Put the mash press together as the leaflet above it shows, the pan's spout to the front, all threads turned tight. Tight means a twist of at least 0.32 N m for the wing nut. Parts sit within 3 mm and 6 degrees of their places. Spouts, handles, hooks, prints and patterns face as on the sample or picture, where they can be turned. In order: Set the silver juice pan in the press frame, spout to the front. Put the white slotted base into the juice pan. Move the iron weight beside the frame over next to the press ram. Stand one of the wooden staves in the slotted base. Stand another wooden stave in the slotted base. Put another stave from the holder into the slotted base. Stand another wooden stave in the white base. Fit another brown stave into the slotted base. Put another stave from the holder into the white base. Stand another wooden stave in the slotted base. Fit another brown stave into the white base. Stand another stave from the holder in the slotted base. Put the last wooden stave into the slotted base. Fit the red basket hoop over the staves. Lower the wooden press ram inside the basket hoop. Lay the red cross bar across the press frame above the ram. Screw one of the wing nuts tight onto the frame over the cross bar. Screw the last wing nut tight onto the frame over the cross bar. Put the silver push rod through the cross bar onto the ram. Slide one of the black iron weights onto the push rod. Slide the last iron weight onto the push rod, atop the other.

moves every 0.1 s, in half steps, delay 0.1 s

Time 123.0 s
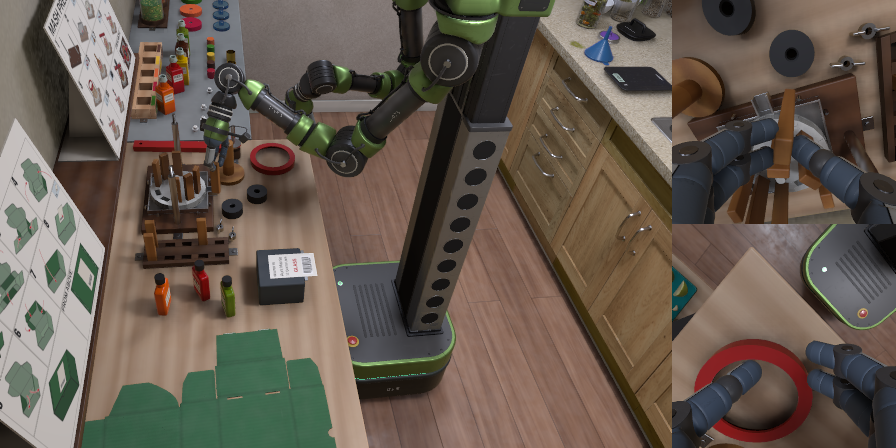C544 R493772628500600500586500448032t500475645i512524646m488524647e582735659 L440752563489599506474503404008t500512645i512487646m488487646e528727550

L413494585501530502500
L408506559499524504500
L418518536499520506500
L445518518
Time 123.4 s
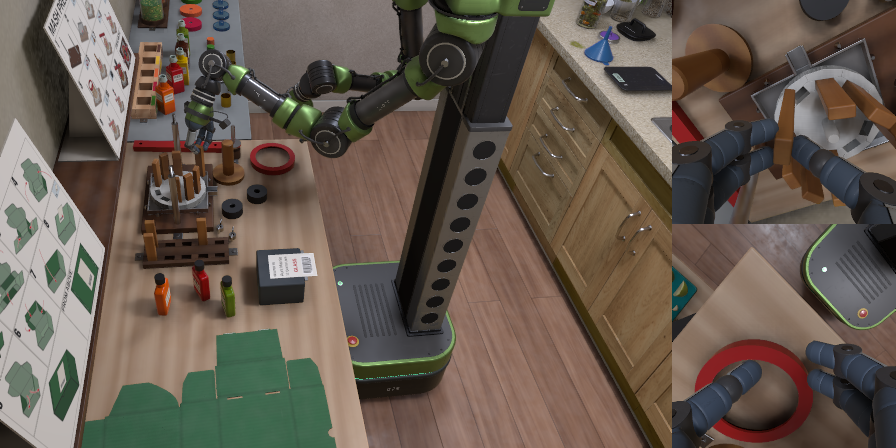C544 R493772628500600500586500448032t500475645i512524646m488524647e582735659 L426752577490599508458503409008t500512645i512487646m488487646e518719557

hold
L492502500501502502500
L500498498
hold
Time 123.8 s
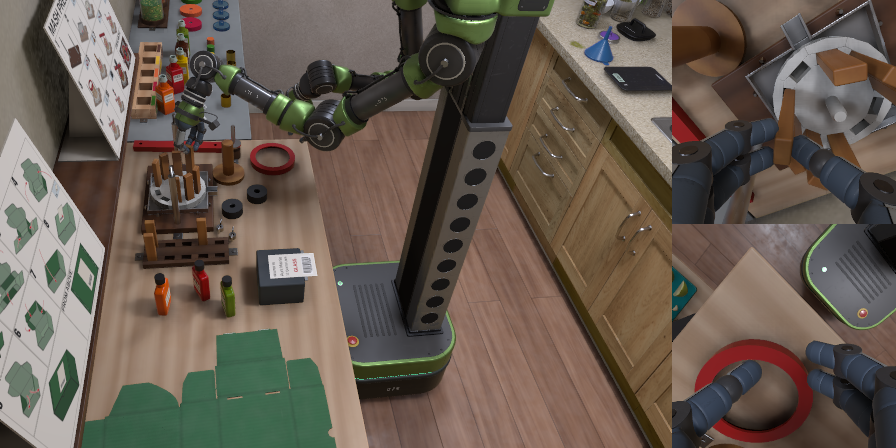C544 R493772628500600500586500448032t500475645i512524646m488524647e582735659 L421754579489599508455502411008t500512645i512487646m488487646e514715559

hold
Lt500492497
hold
L498502498504500501500
L497504497506498499500
L495508497506498499500
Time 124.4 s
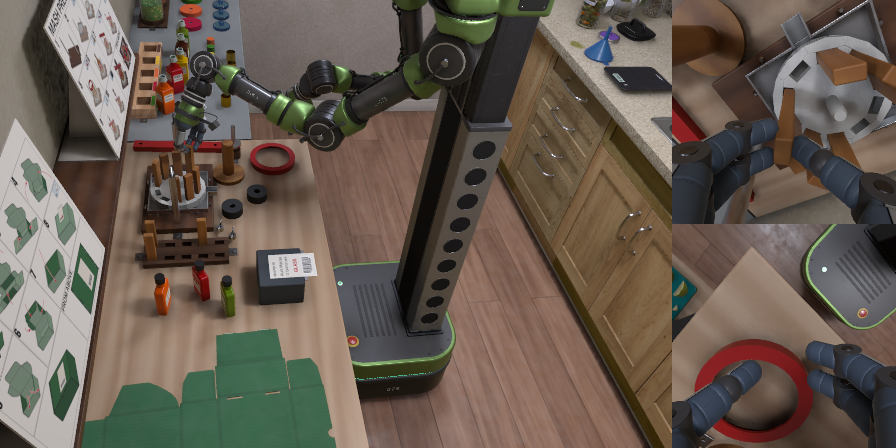C544 R493772628500600500586500448032t500475645i512524646m488524647e582735659 L420754579489599509455503411008t500513645i512488646m488488646e514715559

L497508497
L500512498502500500500
L502512498
L504514499
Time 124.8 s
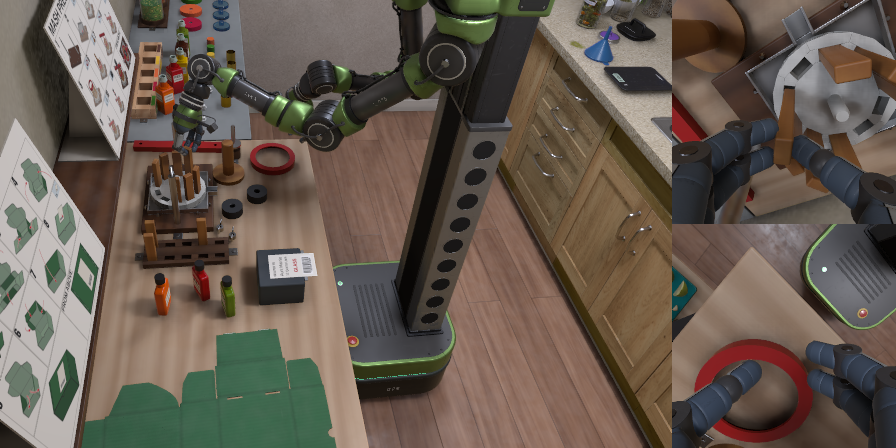C544 R493772628500600500586500448032t500475645i512524646m488524647e582735659 L420756578489599511455505411008t500513645i512488646m488488646e514715558

L502512498
L502510498
hold
hold
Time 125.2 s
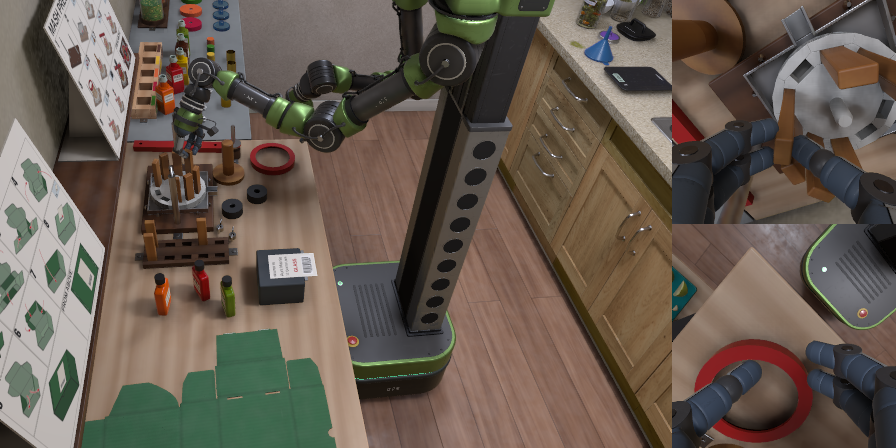C544 R493772628500600500586500448032t500475645i512524646m488524647e582735659 L420758578489599511455505411008t500513645i512488646m488488646e514715558

hold
hold
L502508499
L502516499
L502516499
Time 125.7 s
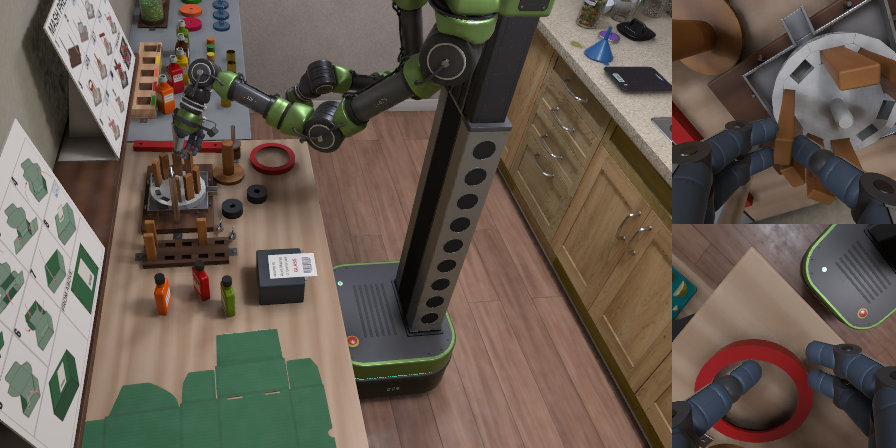C544 R493772628500600500586500448032t500475645i512524646m488524647e582735659 L420759578489599511455505411008t500513645i512488646m488488646e514715558

L502508500t500494498i500507497m500507497
Lt500498499i500502499m500502499
L502498500t500501500i500499500m500499500
L502496499t500502500i500498500m500498500
L502490499t500503500i500497500m500497500
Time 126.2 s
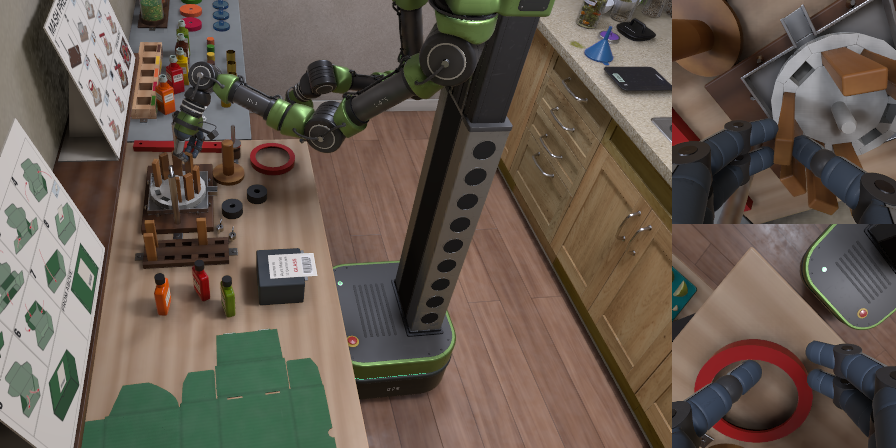C544 R493772628500600500586500448032t500475645i512524646m488524647e582735659 L420761579489599511455505411010t500514645i512487646m488487646e514715558

L501474502t500503500i500497500m500497500
L501456504502502500500i500497500m500497500
L505446495500498500500t500502500
L509448478498494500500
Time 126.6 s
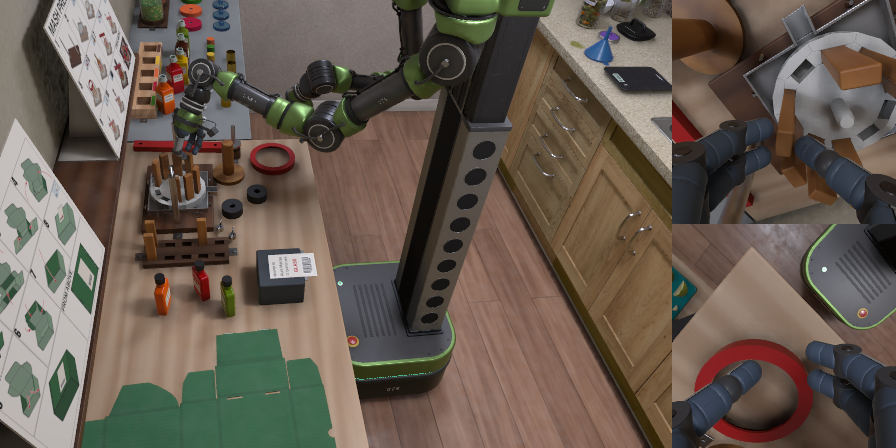C544 R493772628500600500586500448032t500475645i512524646m488524647e582735659 L419758579489599512455505411016t500517645i512484646m488484646e514715558

L518460449497484497500i500499500m500499500
L526476422497476495500t500501500
L536492395495468493500
L540502380494464492500
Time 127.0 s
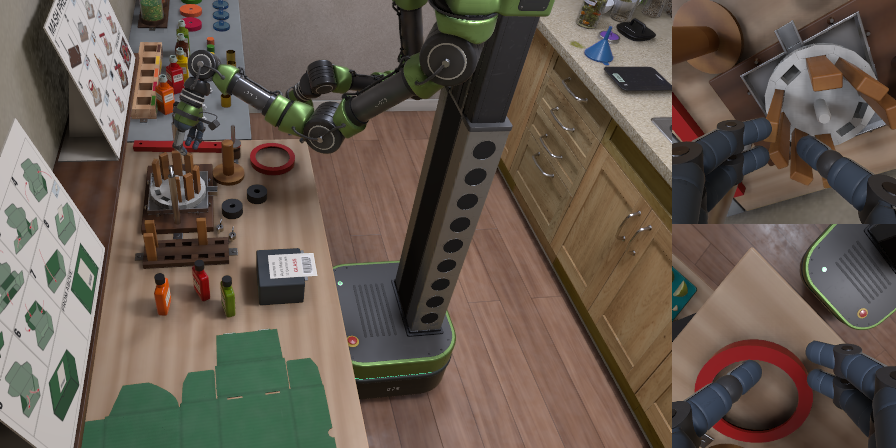C544 R493772628500600500586500448032t500475645i512524646m488524647e582735659 L421751573489599510461505408019t500518645i512482646m488482646e514715556

L542508372494460490500
L542510370494460490500
L542512370494460490500
L542514370494460490500
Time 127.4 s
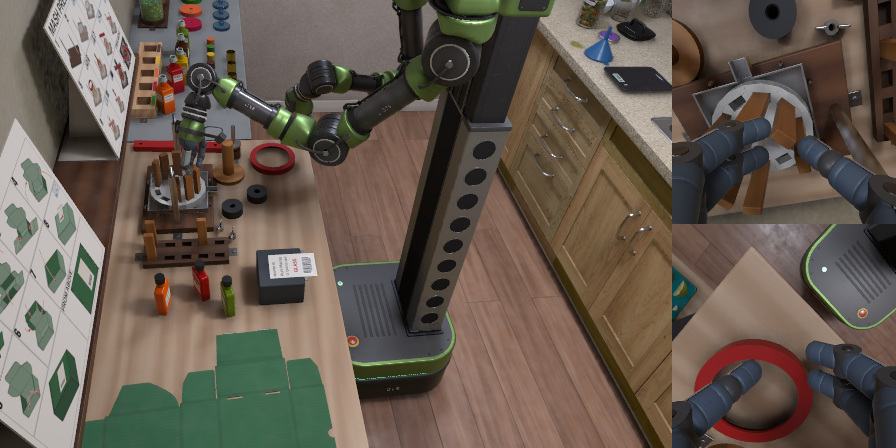C544 R493772628500600500586500448032t500475645i512524646m488524647e582735659 L428752553492600505482503402019t500519645i512482646m488482646e516719549

L540516372494460490500
L538520378496462491500
L532528395498468491500
L527534418497474493500
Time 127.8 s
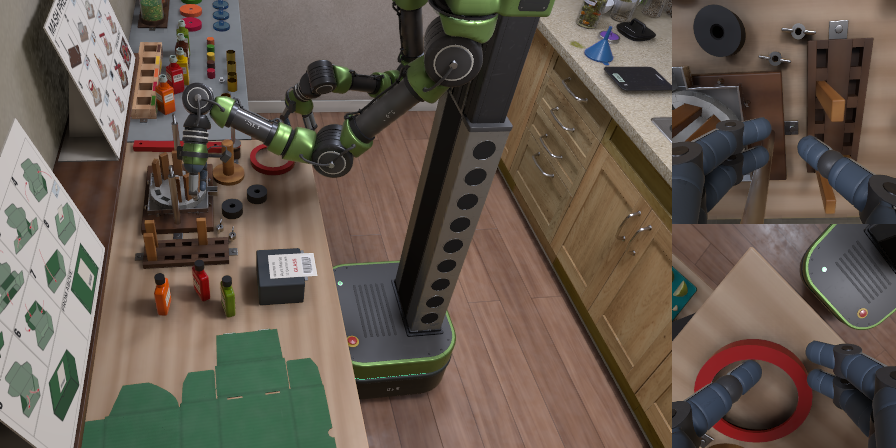C544 R493772628500600500586500448032t500475645i512524646m488524647e582735659 L434755531497600501505501400019t500519645i512482646m488482646e518722541

L515542452
L508546481
L502548498
L502544502
